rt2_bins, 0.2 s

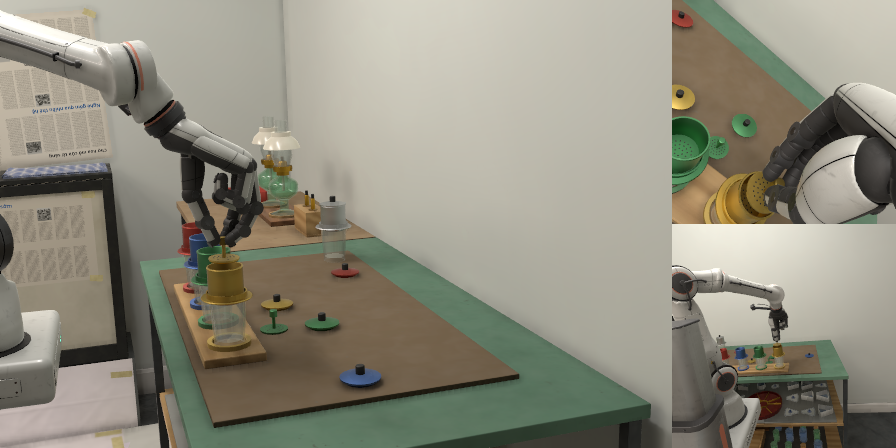R 473 -172 992, 0 0 -100, 99 12 0, 2, tips 21 54 176, 33 77 178, 8 79 178, -15 61 79, -31 60 73. Base. Camera 307 -1441 1270, 26 94 -21, 96 -28 -3

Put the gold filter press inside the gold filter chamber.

0 128 128 122 127 129 128 255 128 128 128 128 128 128 128 128 128 128 128 128 128 128 128 128 128 128
